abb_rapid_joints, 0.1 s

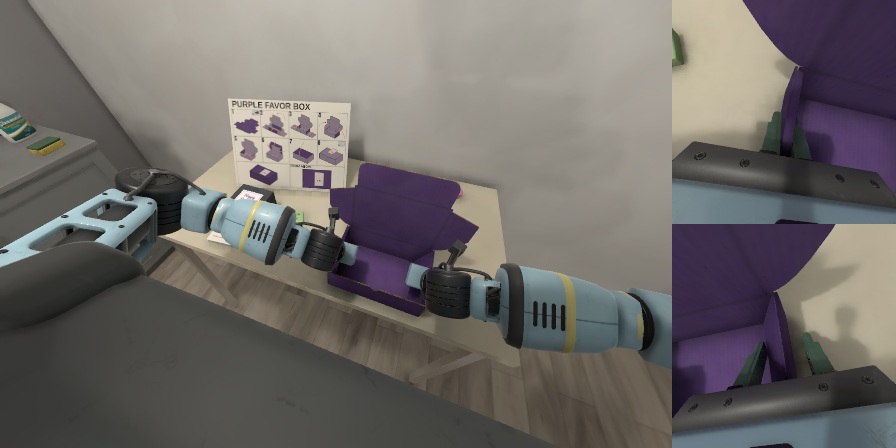R joints 99 28 -111 111 29 -74 103, 503 -98 40, 61 0 -79, 0 -100 -1, 49. L joints 93 36 -104 112 27 -71 93, 511 134 32, 60 -2 -80, -2 -100 1, 9. Torso joints 445. Base. Head 20 50. Camera 163 27 574, 61 22 -76, 34 -94 0
T_ROB_R: MoveAbsJ [99.2,27.9,-111.1,111.5,29.0,-73.6,102.6], vmax, fine, tool0;
T_ROB_R: g_MoveTo 49.2;
T_ROB_L: MoveAbsJ [93.1,35.5,-104.3,111.9,26.7,-70.9,93.1], vmax, fine, tool0;
T_ROB_L: g_MoveTo 9.2;
Set_torso [444.7];
Set_base [0.0,0.0,0.0];
Set_head [20.1,49.9];

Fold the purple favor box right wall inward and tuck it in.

T_ROB_R: MoveAbsJ [98.8,28.2,-111.3,111.0,28.4,-73.0,102.5], vmax, fine, tool0;
T_ROB_R: g_MoveTo 45.2;
T_ROB_L: MoveAbsJ [92.2,35.5,-104.7,111.2,25.0,-70.3,94.0], vmax, fine, tool0;
T_ROB_L: g_MoveTo 6.5;
Set_base [0.0,0.2,0.0];
